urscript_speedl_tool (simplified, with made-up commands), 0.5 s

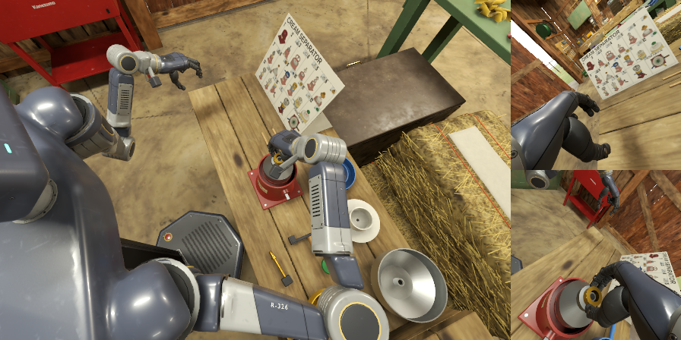R 69 634 314, 1 100 -1, -53 1 85, 29, tips 15 25 124, 24 69 125, 6 69 125, -10 40 59, -21 40 53. L -246 646 643, 21 96 16, -77 26 -59, 60, tips 15 -9 124, 23 -84 126, 7 -84 125, -10 -40 66, -21 -39 59. Base. Camera 864, -1 92 40, 100 1 0

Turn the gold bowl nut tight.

right: speedl(in_tool([0.000, -0.001, 0.000, 0.01, 0.00, 1.46]), a=5)
right: rq_move(217)
right: set_thumb([0.000, 0.002, -0.001])
right: set_index([0.000, 0.000, 0.000])
right: set_middle([0.000, 0.000, 0.000])
right: set_ring([0.000, 0.002, -0.002])
right: set_little([-0.001, 0.001, -0.002])
left: speedl(in_tool([-0.001, 0.000, 0.001, 0.00, 0.00, 0.00]), a=5)
left: rq_move(94)
left: set_thumb([0.000, 0.000, 0.000])
left: set_index([0.000, 0.000, 0.000])
left: set_middle([0.000, 0.000, 0.000])
left: set_ring([0.000, 0.000, 0.000])
left: set_little([0.000, 0.000, 0.000])
set_base([0.000, 0.000, 0.000])
